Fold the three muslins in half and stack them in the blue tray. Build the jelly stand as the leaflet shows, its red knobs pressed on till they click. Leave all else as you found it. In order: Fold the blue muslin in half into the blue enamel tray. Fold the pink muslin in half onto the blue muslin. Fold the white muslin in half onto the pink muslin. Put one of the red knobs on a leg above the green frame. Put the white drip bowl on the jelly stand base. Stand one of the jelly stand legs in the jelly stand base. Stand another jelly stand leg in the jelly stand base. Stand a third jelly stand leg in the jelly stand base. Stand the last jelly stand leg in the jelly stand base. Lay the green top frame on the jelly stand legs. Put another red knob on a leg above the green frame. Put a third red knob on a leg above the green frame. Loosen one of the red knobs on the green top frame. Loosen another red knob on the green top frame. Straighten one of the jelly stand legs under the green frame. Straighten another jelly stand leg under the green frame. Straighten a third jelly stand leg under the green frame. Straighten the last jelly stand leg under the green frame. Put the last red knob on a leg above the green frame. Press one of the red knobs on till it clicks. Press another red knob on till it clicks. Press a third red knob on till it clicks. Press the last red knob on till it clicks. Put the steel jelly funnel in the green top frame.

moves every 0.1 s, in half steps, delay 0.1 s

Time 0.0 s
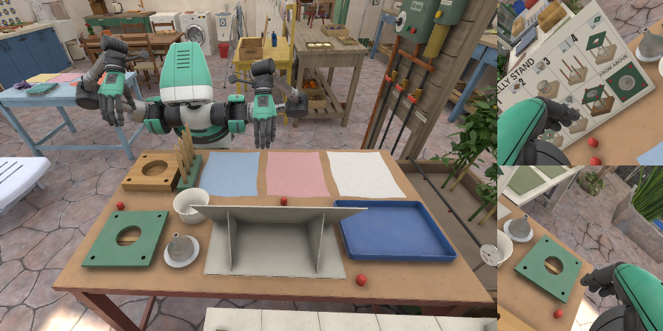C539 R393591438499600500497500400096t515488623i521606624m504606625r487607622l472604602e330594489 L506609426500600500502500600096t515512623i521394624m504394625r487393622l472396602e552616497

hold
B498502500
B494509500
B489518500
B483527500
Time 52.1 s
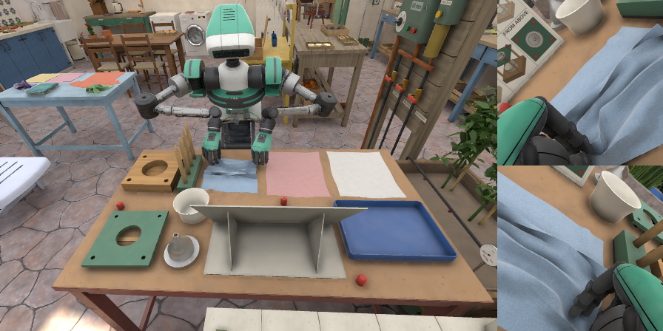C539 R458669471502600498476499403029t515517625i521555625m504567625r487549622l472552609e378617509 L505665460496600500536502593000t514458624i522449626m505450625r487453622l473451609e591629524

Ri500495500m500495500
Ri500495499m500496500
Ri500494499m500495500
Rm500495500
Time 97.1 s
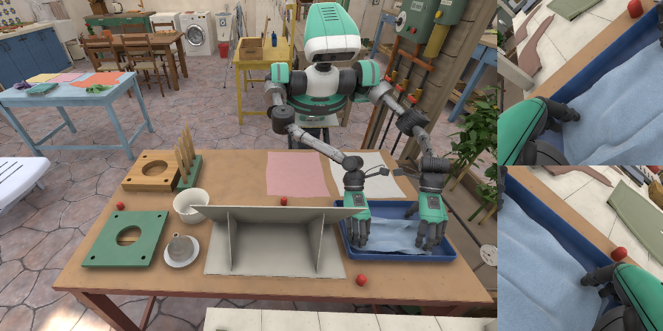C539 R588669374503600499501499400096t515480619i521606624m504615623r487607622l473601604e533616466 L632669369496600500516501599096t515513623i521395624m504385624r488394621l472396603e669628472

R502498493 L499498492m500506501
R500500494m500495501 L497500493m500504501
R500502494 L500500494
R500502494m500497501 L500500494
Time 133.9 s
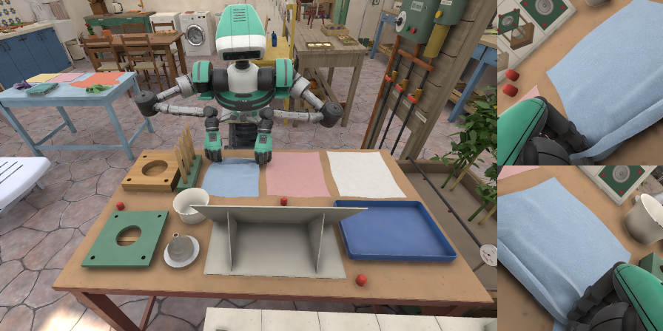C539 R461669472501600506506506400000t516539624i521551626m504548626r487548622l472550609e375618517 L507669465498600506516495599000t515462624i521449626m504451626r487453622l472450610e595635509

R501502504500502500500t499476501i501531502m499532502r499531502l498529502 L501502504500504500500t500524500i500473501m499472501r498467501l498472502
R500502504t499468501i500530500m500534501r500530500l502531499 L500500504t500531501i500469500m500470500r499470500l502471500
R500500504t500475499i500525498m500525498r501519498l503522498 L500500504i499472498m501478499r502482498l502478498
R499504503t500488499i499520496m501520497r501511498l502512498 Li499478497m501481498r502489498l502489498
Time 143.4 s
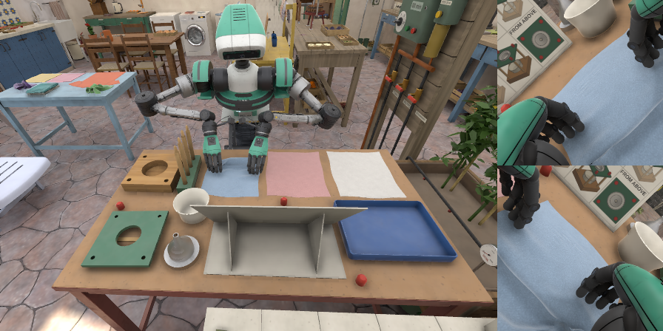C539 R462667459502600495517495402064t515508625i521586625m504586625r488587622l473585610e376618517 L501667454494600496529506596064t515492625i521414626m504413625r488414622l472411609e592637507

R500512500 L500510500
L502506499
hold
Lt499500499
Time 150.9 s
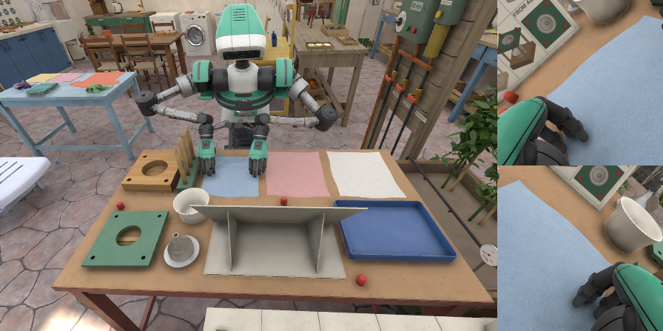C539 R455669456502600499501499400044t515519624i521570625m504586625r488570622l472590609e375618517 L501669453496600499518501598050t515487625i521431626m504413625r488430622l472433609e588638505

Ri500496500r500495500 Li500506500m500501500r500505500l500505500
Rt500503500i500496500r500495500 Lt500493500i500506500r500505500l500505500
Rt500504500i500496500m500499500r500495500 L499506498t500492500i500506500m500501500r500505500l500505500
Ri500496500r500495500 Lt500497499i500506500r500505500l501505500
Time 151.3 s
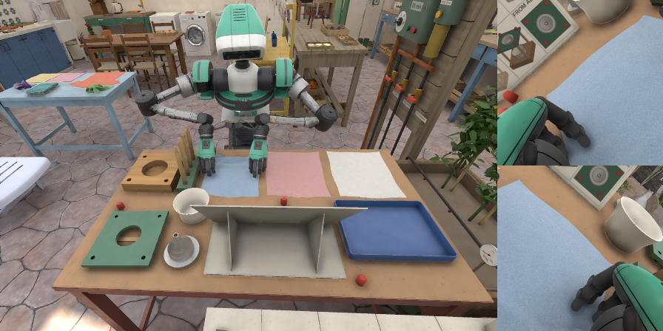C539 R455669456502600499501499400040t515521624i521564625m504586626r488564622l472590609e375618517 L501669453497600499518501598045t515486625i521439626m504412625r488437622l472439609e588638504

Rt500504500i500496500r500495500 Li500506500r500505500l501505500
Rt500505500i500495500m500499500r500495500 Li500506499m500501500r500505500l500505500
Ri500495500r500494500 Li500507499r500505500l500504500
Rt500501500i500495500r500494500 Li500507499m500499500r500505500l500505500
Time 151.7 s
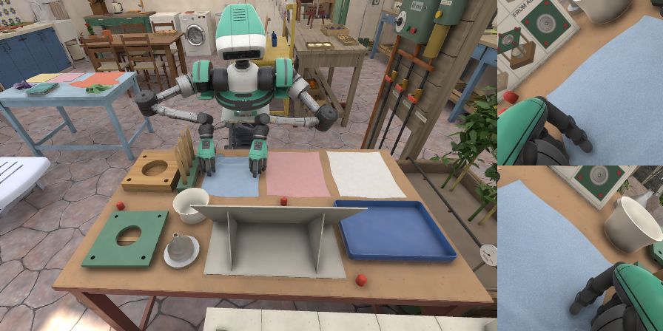C539 R455669456502600499501499400037t515521625i521560625m504586625r488558622l472590609e375618517 L501669452496600499518501598040t515483624i521444626m504414625r488442622l472445609e588638504

Ri500495500r500494500 Lt500497500i500503499m500501500r500497500l499500501
Ri500495500r500494500 Lt501492500i499504498m500503500r500491500l500487500
Ri500495500r500494500 Lt501490499i499505498
Ri500495500 Lt501491499i499505498m500504500r500496500l501491499
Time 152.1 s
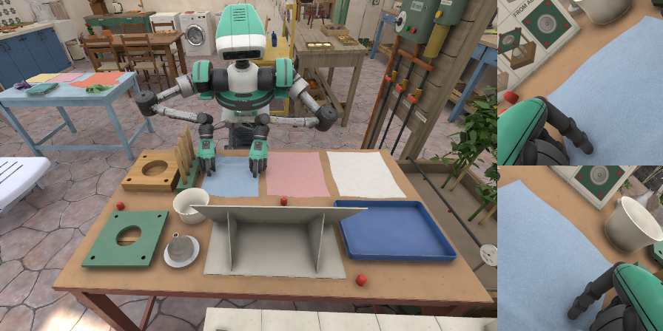C539 R455669456502600500501500400034t514521625i521553626m504586625r488550622l472590609e375618517 L501670452496600499517502598034t515480624i521448625m504414625r488439622l472441610e588638504

Ri500494499 Li500503499
Rt501506499i500498499m500499500r500515499 Lt500496500i500503500m500505500r500501500l500501500
Rt501511498i500497499m500497500 Lr500502500
Lt500498500m500505500l500502500
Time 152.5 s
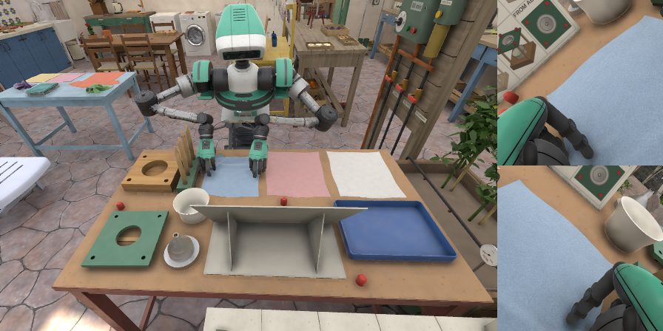C539 R455669456502600500501500400030t515522625i521548625m504586625r488554622l472590609e375618517 L501670452496600499518502598023t516472623i521452625m504414625r488438622l472436609e588638505

Lt500498499i500502499m500506500r500502500
Ri500498499m500496500r500500501 Li500502499r500502500l500502500
Rt500502500 Lt500498500m500506500
hold
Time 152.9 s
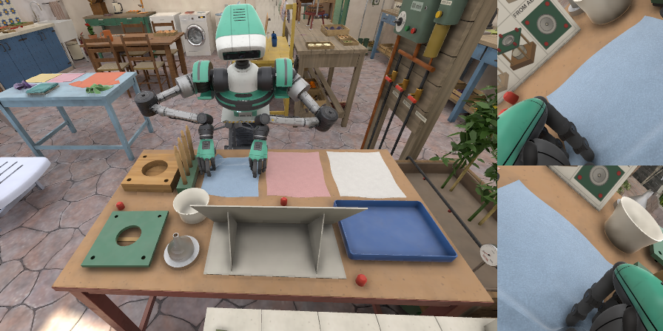C539 R455670456502600499501499400019t516531623i521546624m504585625r488562622l472590609e375618517 L501670452496600499518502598019t516469623i520455624m504415625r488440622l472438609e588638505

hold
Li500501500m500506500
R499502503i500499500 L500502504r500501500l500501500
R499494503r500499499 L500496504t500499500m500506500
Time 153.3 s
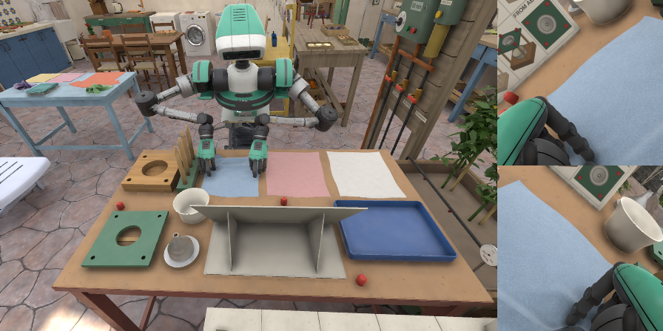C539 R455670456502600499501499400019t516532623i521546624m504585625r488561622l472590609e375618517 L501670452496600499518502598018t516469623i521455624m504417625r488441622l472439609e588638505

R501488502 L501488502t500498500i500502499m500507500r500502500l500502500
R500486500t500503500i500497499m500497500r500498500 L500488500t500497499r500502500
Rm500498500 Lt500497499m500503499r500503500l501502500
Rt500503499m500498500 Lt499501501i500497501m500502500l501502500
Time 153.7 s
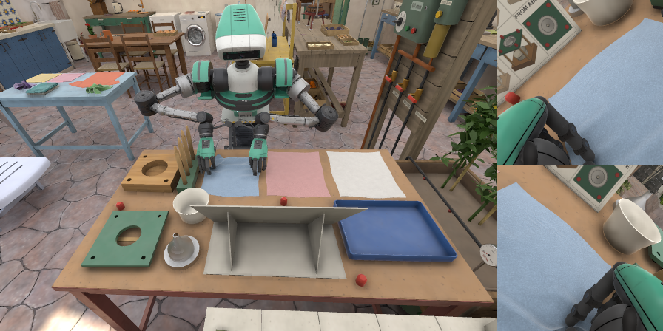C539 R455668456503600500501500400016t516532624i521546624m504581625r488559622l472590609e375617517 L501668452496600500518501598013t516467623i521455623m504424625r488443622l472441609e588638504

Rt500504499i499497499m500498500r500498500 Lt499499501i500498501m500504500r500505500l500505500
Lt499498501i500497501m500504501r500505500
Lt500496500i500496501m500504500l500504500
Lt500496500m500505500
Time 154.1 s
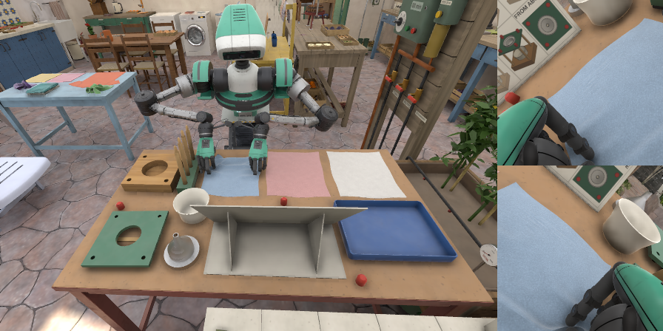C539 R455668456502600500501500400015t515532624i521546624m504579625r488558622l472590609e375617517 L501668452497600500518501598010t515466624i521454624m504428625r488449622l472446609e588638504

Rt500502500i500500499r499502500 Lt500506500i501482502m500506500r500489499l501490500
Rt500492501i501515503m500503500r500507501 Lt500512500i501478502m500499500r500482500l500483500
Rt500480501i501529503m500506500r499519501 Lt500517500i500477500m500492500r500479500l499481501
R500500500500498500500t500476500i500536501m500507500r499522500l500501500 Lt500518500i500478499m500486500r500481500l499482501
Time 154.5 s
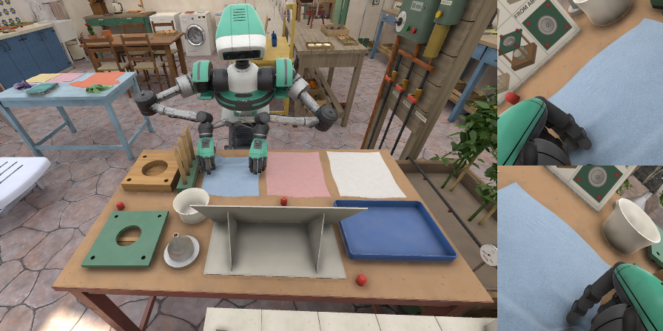C539 R455668456502600500501500400031t515524625i522560627m504582625r487566623l472590609e375617517 L501668452496600500518501598030t515476624i521433626m504429625r488432622l472431610e588638504

Rt500483500i499526499r500517499l501499500 L500498500499502498500t500517500i500481499m500485500r500481500l500483500
R500500500499498503500r501512499 Lt500511500l502489499
R500498500 L501498502499502498500
R500498500499498503500 L501498502499502498500l501496499
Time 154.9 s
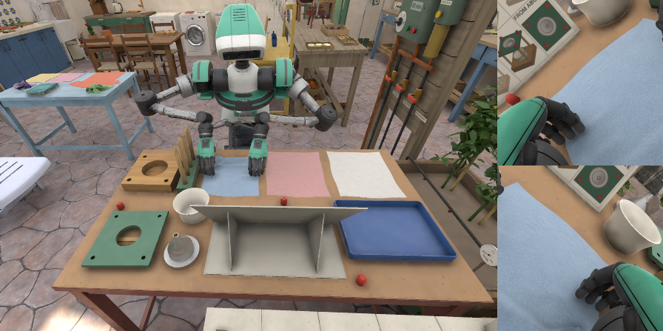C539 R455668456501600499503499400063t515508624i521586626m504586625r488586622l474586610e375617517 L501668452498600499519501598063t515492624i521414625m504414625r488414622l473414609e587638504

Rl499503499 L502498499499502498500
R498500501500498500500l499503499 L500498500499502498500
R500498500500498500500 L500500500499502498500l499499500
R500498500501498502500 L500498500499502498500
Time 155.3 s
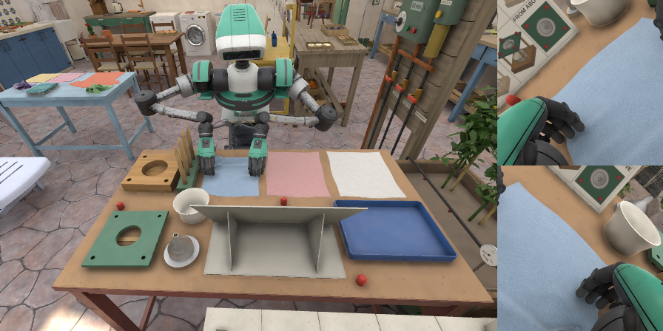C539 R455668456501600499504499400064t515507625i521586626m504586625r488587622l473586610e375617517 L501668452499600499520501598064t515493624i521414625m504414625r488413622l473411609e587637504

R500498500501498502500l499503499 L500498500499502498500
R500500500501498502500
R498500501498498501500 L500498500500502500500
R498498501498498501500 L500498500499502498500
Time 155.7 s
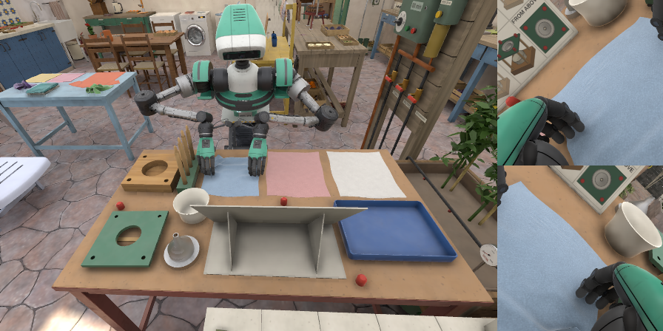C539 R455667456500600499505499400064t515507625i521586626m504586625r488587622l473585610e375617517 L501667452500600499521501598064t515493624i521414625m504414625r488413622l472411609e587637504

L502498499499502498500
R500498500501498502500
hold
hold
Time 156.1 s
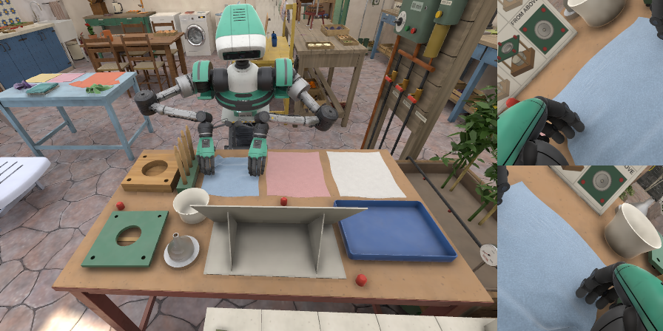C539 R455667456499600499507499400064t515507625i521586626m504586625r488587622l473585610e375617517 L502667452501600498522501597064t515493624i521414625m504414625r488413622l472411609e587637503

R500506500 L501506502
R502512499 L501512502
R502514499 L501514502e503498503
R500510500 L500510500
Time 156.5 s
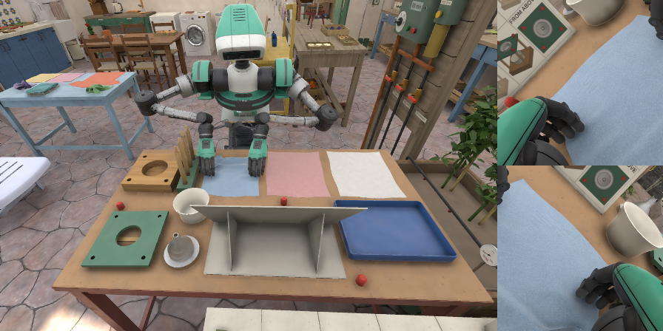C539 R455669456499600499507499400064t515507625i521586626m504586625r488587622l473585610e375617517 L502669452500600498522501597064t515493624i521414625m504414625r488413622l472411609e588637504

R500506500 L500506500
hold
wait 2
Rt500505500i500496500m500495500r500495500l499501499 Lt500495500i500506500m500505500r500505500l500506500
Rl499501499
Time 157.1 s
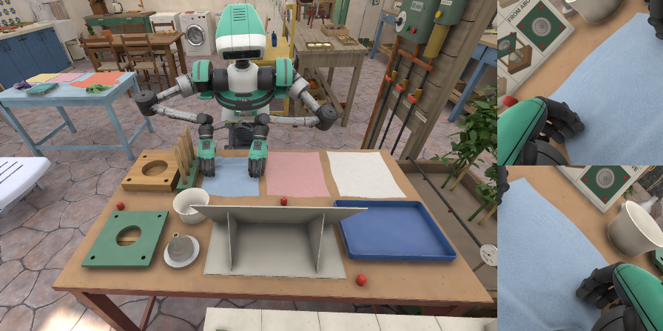C539 R455670456499600499507499400064t515507624i521586626m504586625r488587622l473585610e375617517 L502670452501600498522501597064t515493624i521414625m504414625r488413622l472411609e588637504

Rm500495500r500495500l499501499 Li500505500m500505500r500505500l500505500
Ri500496500m500495500r500495500l499503498 Lt501495500i500505500m500505500r500505500l500505500
Rt500505500i500496500m500495500r500495500l499503498 Li500505500m500505500r500505500l500506500
Ri500496500m500495500r500495500l499505498 Lt501495500i500505500m500505500r500505500l500505500
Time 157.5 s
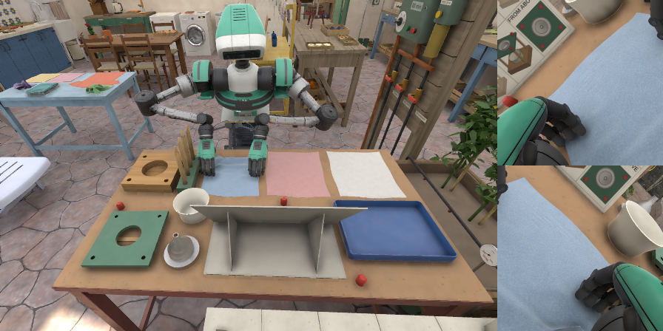C539 R455670456499600499507499400058t515508624i521582626m504579625r488579622l473582611e375617517 L502670453501600498522501597055t515490624i521422625m504418625r488421622l472420609e588637504

Rt500505500i500495500m500495500r500495500l499508498 Lt500495500i500505500m500505500r500505500l500505500
Rt500505500m500495500r500495500 Lt500495500i500505500m500505500r500505500l500506500
Rt500506500i500495500m500495500r500495500 Lt500494500i500505500m500505500r500505500
Ri500495500m500495500r500494500 Li500505500m500505500r500505500l501505500
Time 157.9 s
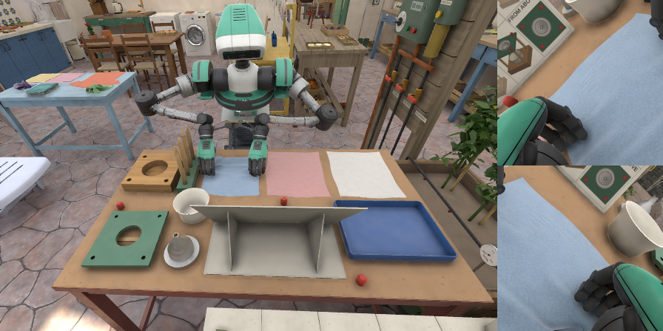C539 R455670456499600499507499400051t515510624i521579626m504573625r488573622l472589609e375617517 L502670452501600498522502597048t514488624i521428625m504422625r488427622l472427609e588637504

Rt500506500i500494499m500495500r500494500 Lt501494500i500505500m500505500r500505500l501505500
Ri500493499m500495500r500494500 Lt501494500i500505500m500506500r500505500l500505500
Rt500506500i500494500m500495500r500494500 Lt501494500i500505500m500506500r500505500l500505500
Ri500496500m500495500r500494500 Lt500494500i500505500m500506500r500505500l500505500
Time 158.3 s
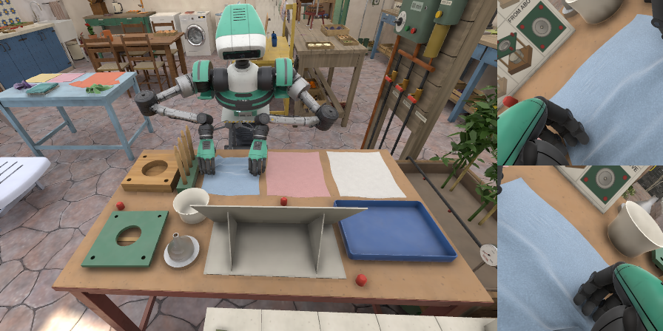C539 R455670456499600499507499400044t515512624i521573625m504568625r488567622l472590609e375617517 L502669452501600498522502597039t515484624i521433625m504426626r488432622l473432609e588637504

Rt500506500i500496500m500495500r500494500 Lt500494500i500505500m500506500r500505500l500505500
Rt501506500i501495500m500495500r500494500 Lt500493500i500505500m500507499r500506500l500505500
Rt501507500i501495500m500494500r500494500 L501504502t500493500i500505500m500507499r500506500l500505500
Rt500507500i500495500m500494500r500494500 Lt500493500i500505500m500501499r500506500l500505500
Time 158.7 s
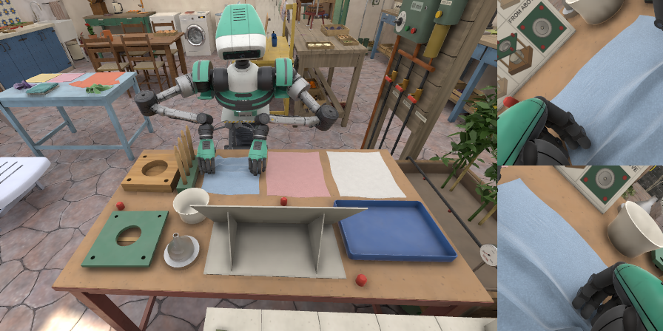C539 R455669456499600499507499400036t515514625i521568625m504564626r488559622l472590609e375617517 L502669452501600498522502597028t515479625i521440625m504431626r488439622l472439609e588637504

Rt500507500i500495500m500494500r500494500 Lt500493500i500505500r500506500l500505500
Rt500508500i500495500m500494500r500494499 Lt500492499i500506500r500506500l500505500
Rt500508500i500495500m500494500r500494499 Lt500490499i500506499r500506500l500505500
Rt500504499i500495500m500494499 Lt500490499i500506499r500506500l500505500
